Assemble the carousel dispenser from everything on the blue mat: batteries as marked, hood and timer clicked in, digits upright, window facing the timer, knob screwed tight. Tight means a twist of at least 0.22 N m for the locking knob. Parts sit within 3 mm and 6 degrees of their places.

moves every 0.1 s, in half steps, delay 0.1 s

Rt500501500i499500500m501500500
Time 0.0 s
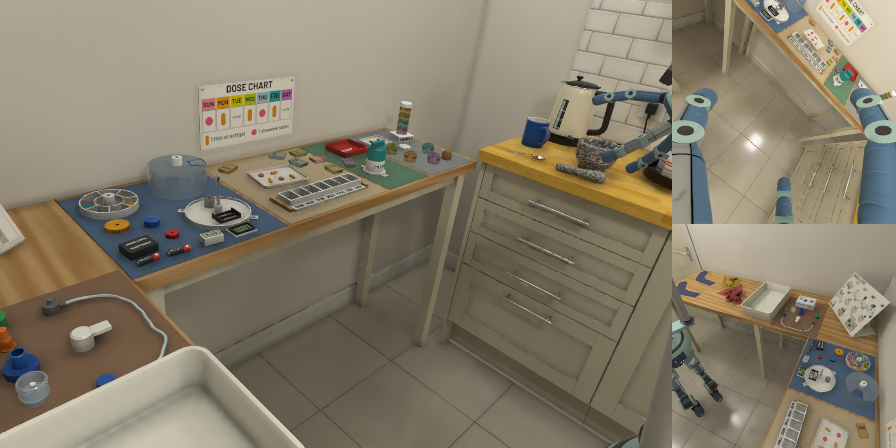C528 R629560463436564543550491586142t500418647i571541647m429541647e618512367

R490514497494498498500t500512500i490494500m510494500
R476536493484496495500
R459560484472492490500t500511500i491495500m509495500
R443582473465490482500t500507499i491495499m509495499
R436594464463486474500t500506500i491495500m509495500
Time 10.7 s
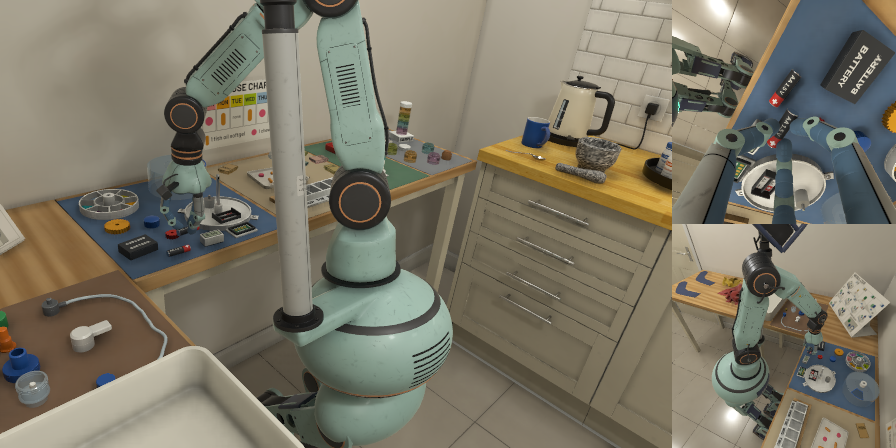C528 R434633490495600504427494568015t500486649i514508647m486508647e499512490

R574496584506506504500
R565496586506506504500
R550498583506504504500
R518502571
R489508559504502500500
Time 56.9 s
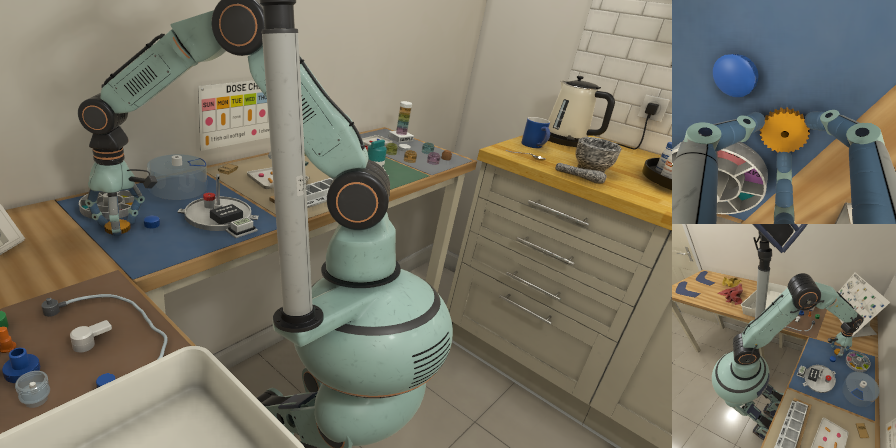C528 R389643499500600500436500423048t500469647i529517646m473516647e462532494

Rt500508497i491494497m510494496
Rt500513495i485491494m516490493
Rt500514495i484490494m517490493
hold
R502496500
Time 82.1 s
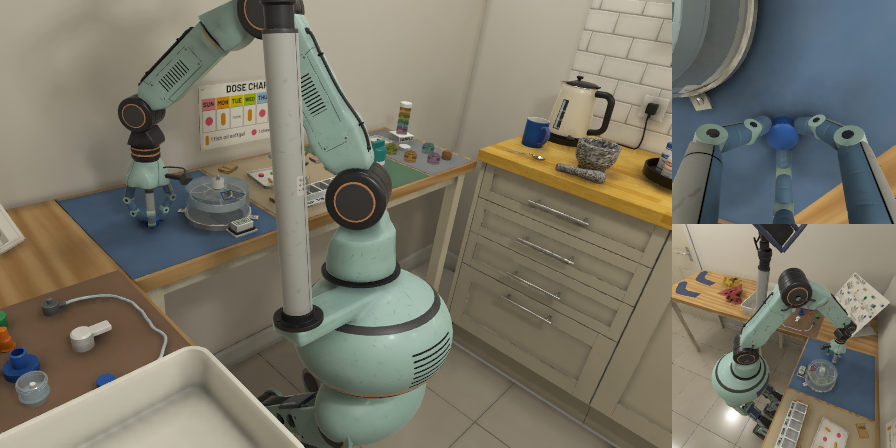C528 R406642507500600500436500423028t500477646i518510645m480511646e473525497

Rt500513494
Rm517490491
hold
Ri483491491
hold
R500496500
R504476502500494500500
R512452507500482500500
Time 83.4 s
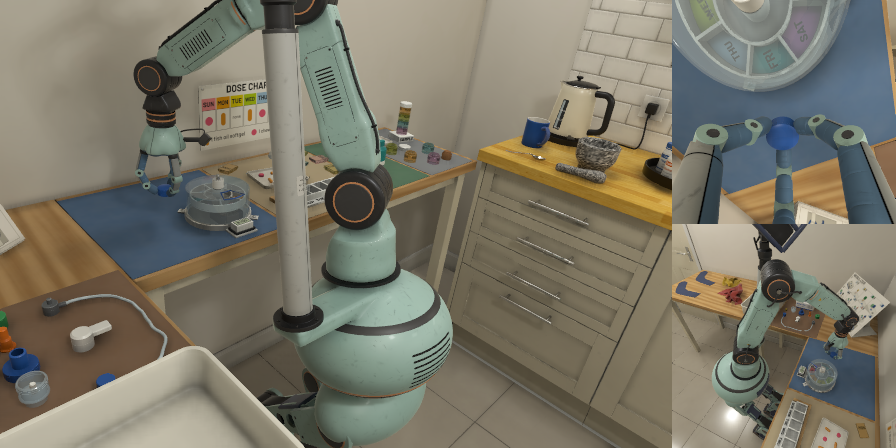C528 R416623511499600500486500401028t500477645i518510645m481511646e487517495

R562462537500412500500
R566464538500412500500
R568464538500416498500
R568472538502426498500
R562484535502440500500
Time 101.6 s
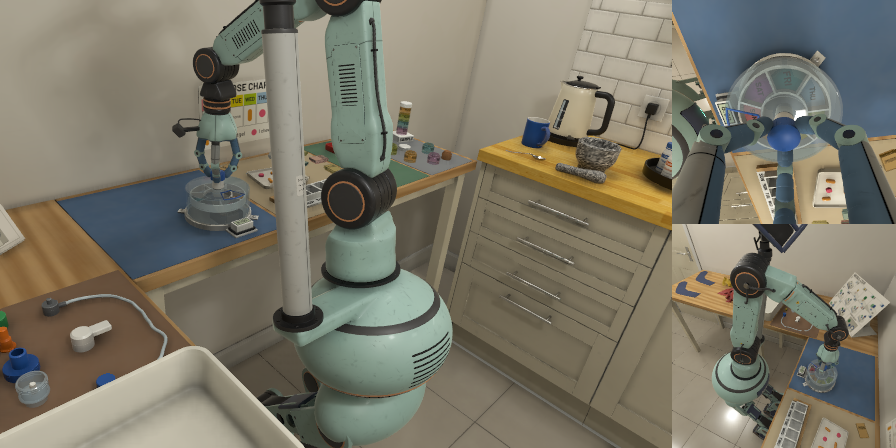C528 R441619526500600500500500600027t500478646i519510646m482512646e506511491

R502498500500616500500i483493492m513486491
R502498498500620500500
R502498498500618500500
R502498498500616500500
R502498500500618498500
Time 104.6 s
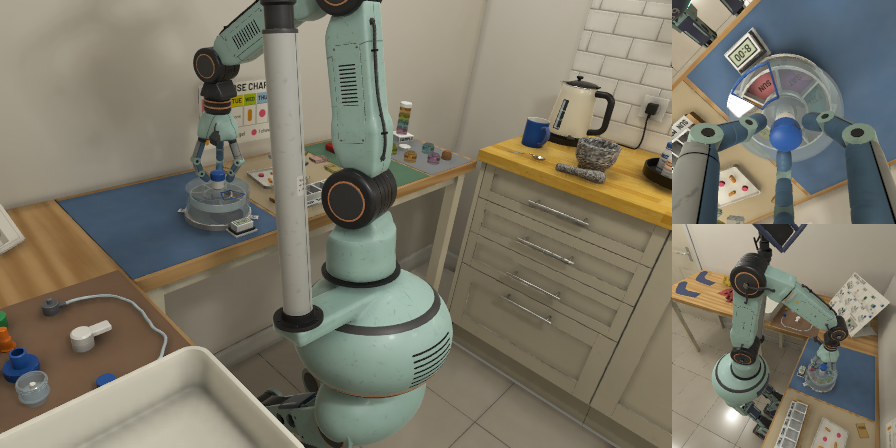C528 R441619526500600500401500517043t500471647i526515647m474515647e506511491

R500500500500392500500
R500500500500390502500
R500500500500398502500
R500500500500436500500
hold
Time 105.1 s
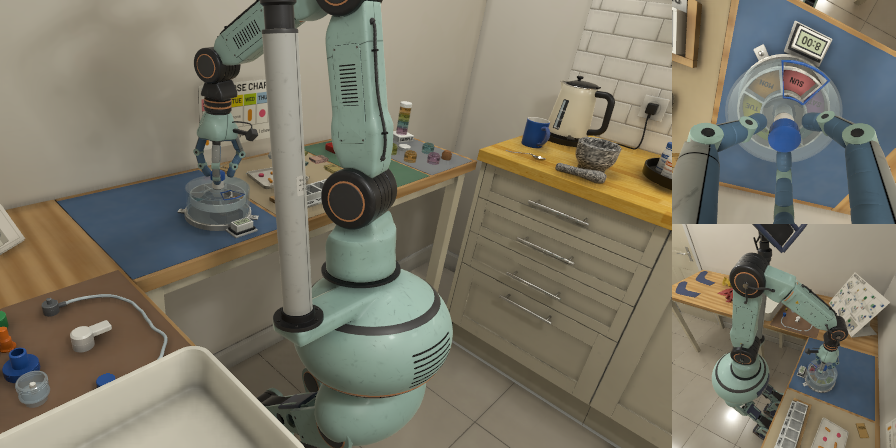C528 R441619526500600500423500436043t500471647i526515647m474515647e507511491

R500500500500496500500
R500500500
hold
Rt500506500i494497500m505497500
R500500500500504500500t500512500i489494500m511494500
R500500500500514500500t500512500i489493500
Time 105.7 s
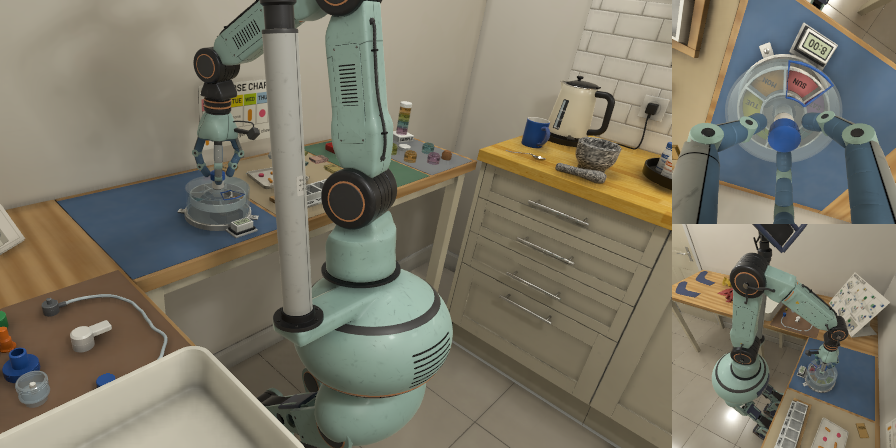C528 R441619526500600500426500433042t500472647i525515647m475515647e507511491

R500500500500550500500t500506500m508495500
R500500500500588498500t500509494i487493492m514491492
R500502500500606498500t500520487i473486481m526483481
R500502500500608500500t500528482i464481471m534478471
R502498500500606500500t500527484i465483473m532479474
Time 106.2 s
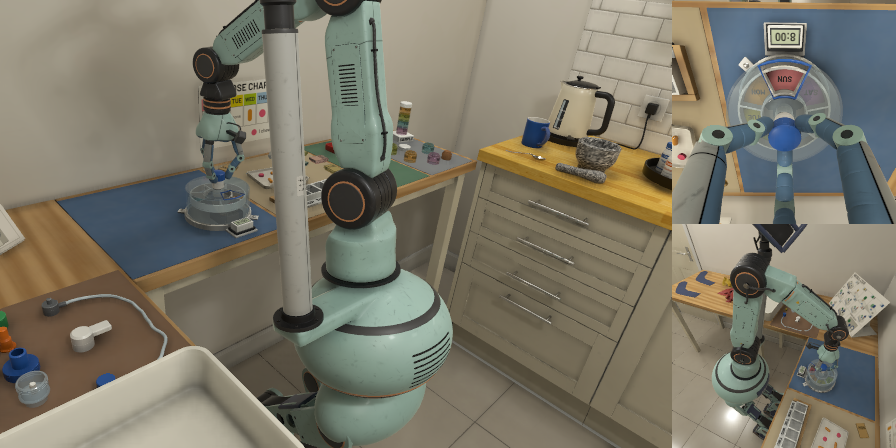C528 R441619526500600500401500484028t500479646i520510647m481512647e506511491

R502498500500610500500t500524487i468486478m528481479
R500498500500608500500t500526485i464484474m531479475
R502496500500610500500m531479476
R502498500500610500500
R502498502500606500500i464484474m530478476
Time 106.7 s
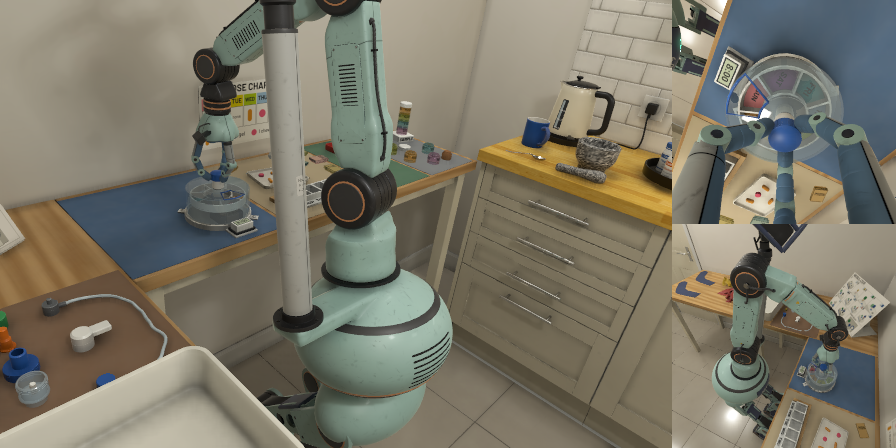C528 R441619526500600500442500582027t500480645i520509646m482512646e506511491

R502496502500598500500
R502496502500592498500
R502496502500580498500
R502496502500568500500i464486474m529477476
R502496500500560500500
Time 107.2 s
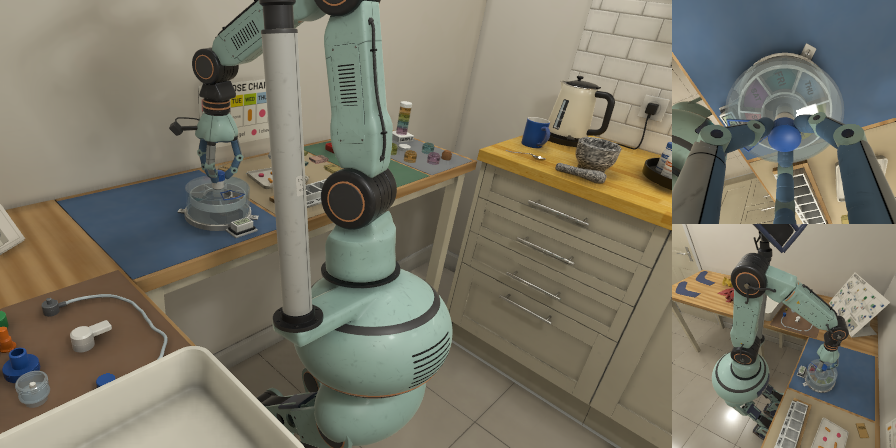C528 R441619526500600500517500599026t500480646i520509646m483512646e506511492

R504496500500554500500
R504496502500546500500
R502496502500540500500i463487474m528476476
R502496502500530500500
R502496502500520500500i462489474
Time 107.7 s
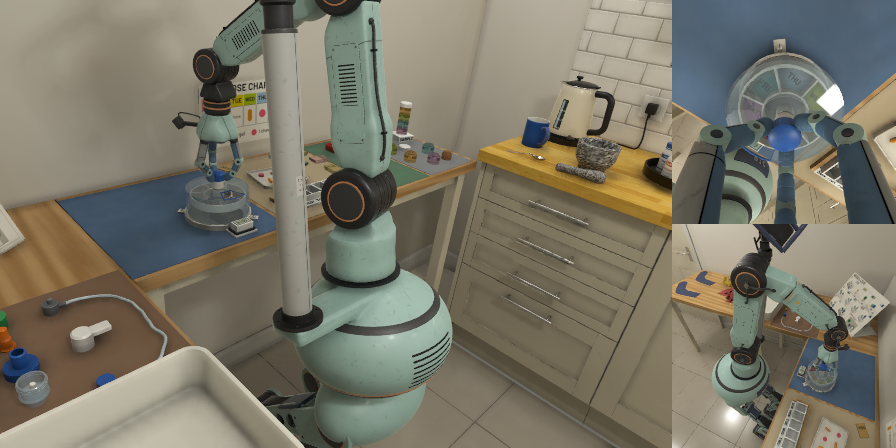C528 R441619526500600500561500580026t500480646i521508646m484513646e506511491

R500500500500498500500i461490474m526475477
hold
Rt501526485m526474476
hold
hold
R502498500t501523488i466491479m524477481
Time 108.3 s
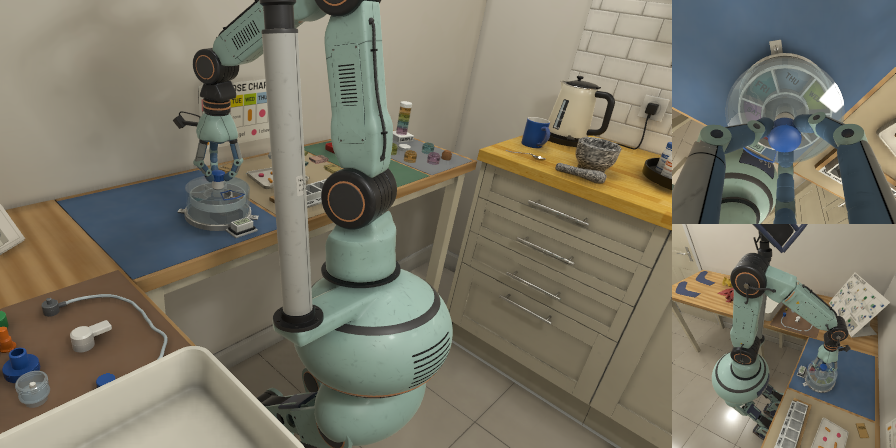C528 R441619526499600500563500578026t500480646i520509646m483512646e506511492

Rt500510496i485495494m511490494
R502496500t500499500i501500500m499500500
R502490500t500497500i502501500m498501500
R500476500t500496500i503503500m496502500
R504458498502502504500t500486500i511509500m487506500
R521438487513500521500t500482500i513511499m485507500
R539426474526500537500t500487500i509508500m488505500
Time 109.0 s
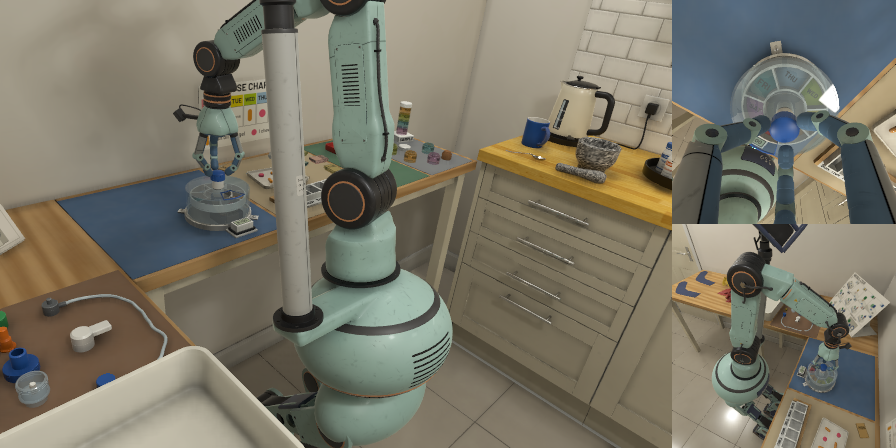C528 R441614526498600500564501577038t500473646i525511647m478515646e510510490

R558432463531500548500t500495500
R564446459531500550500
R552466467522500535500
R533478478513500521500
R515490491506500508500
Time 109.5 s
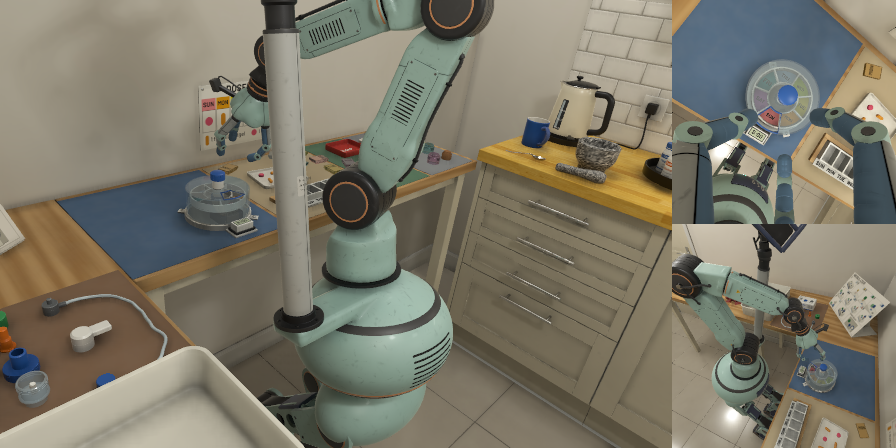C528 R454598517461589525562506578062t500461646i534519647m467520646e553514469

hold
hold
hold
hold
hold
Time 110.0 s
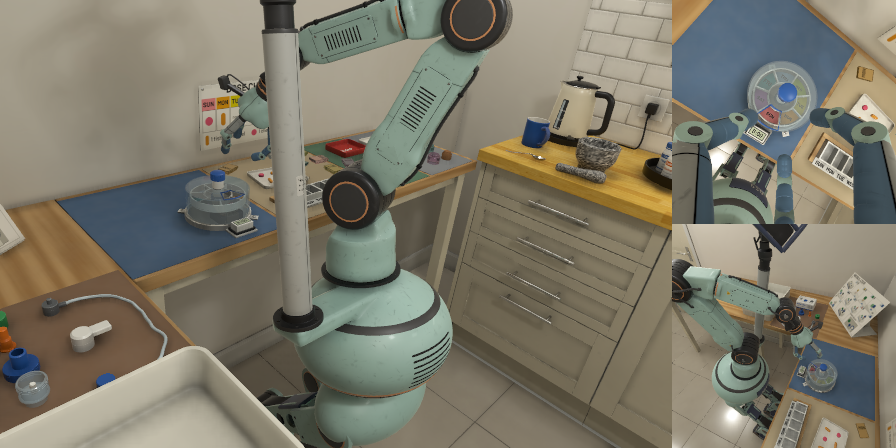C528 R456597516458587527562506578062t500461646i534519647m467520646e558517467

hold
hold
hold
hold
hold
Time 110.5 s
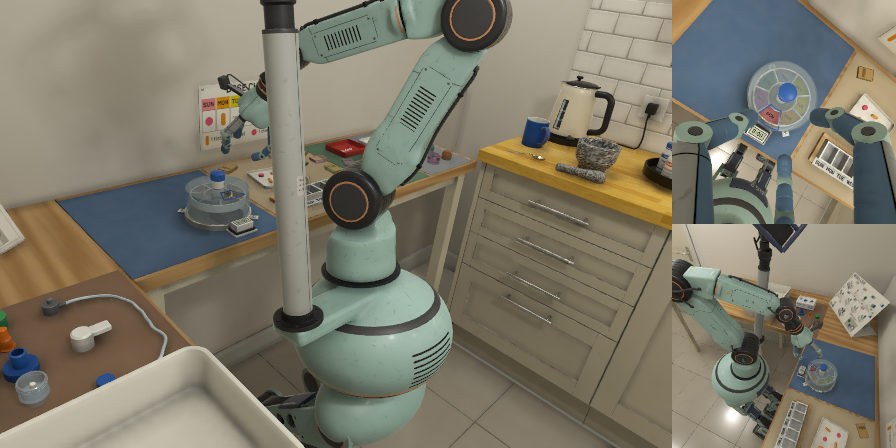C528 R456597516458587527562506578062t500461646i534519647m467520646e558517467

hold
hold
hold
hold
hold
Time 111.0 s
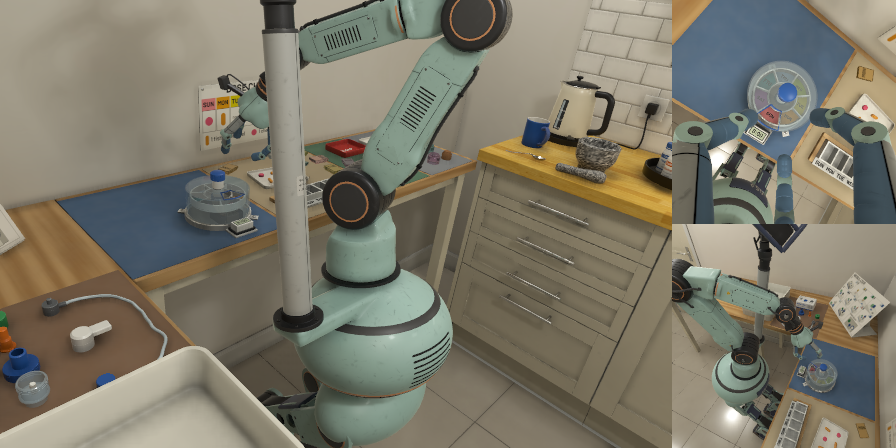C528 R456597516458587527562506578062t500461646i534519647m467520646e558517467

done
